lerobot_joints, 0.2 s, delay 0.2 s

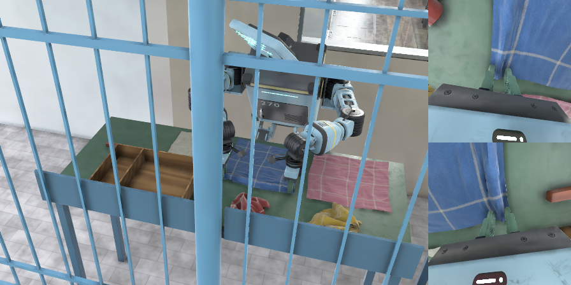R joints 129 16 -87 58 91 -95 -46, 659 -126 13, 1 0 -100, 100 -1 1, 21. L joints 131 19 -91 59 94 -93 -50, 661 152 13, 1 -1 -100, -100 2 -1, 21. Torso joints 276. Base. Camera 2024 281 1170, -78 -25 -58, -31 95 0
{"right_j1.pos": 128.9, "right_j2.pos": 15.5, "right_j3.pos": -87.5, "right_j4.pos": 58.2, "right_j5.pos": 91.1, "right_j6.pos": -94.7, "right_j7.pos": -46.4, "right_grip.pos": 19, "left_j1.pos": 130.7, "left_j2.pos": 18.7, "left_j3.pos": -91.2, "left_j4.pos": 59.3, "left_j5.pos": 94.3, "left_j6.pos": -92.7, "left_j7.pos": -50.3, "left_grip.pos": 19, "t1.pos": 275.5, "forward.pos": 0.0, "left.pos": 0.0, "turn_left.pos": 0.0}

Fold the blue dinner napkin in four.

{"right_j1.pos": 128.6, "right_j2.pos": 16.4, "right_j3.pos": -87.4, "right_j4.pos": 60.1, "right_j5.pos": 90.9, "right_j6.pos": -94.5, "right_j7.pos": -45.4, "right_grip.pos": 11, "left_j1.pos": 130.5, "left_j2.pos": 19.2, "left_j3.pos": -91.2, "left_j4.pos": 60.7, "left_j5.pos": 94.2, "left_j6.pos": -92.8, "left_j7.pos": -49.6, "left_grip.pos": 11, "t1.pos": 275.3, "forward.pos": 0.0, "left.pos": 0.0, "turn_left.pos": 0.0}
